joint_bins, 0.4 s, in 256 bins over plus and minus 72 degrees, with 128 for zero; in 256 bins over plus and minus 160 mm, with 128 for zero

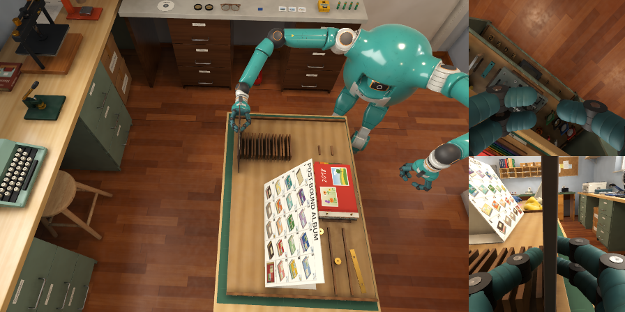R joints 88 87 -89 70 -121 -41 -50, 719 -432 895, 87 49 0, 49 -87 0, 5, tips 0 -12 145, 12 10 147, -12 10 147. L joints 138 76 -103 85 -68 86 102, 576 301 928, 0 0 -100, 37 93 0, 16, tips 0 17 130, 12 -16 130, -12 -16 130. Torso joints 347. Base. Camera 1357 -43 2002, -40 -26 -88, -55 84 0

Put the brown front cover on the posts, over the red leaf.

128 128 128 128 128 128 128 0 128 148 117 128 113 120 128 113 120 128 128 128 128 128 128 128 32 128 128 128 128 128 128 128 128 128 128 128 128 128
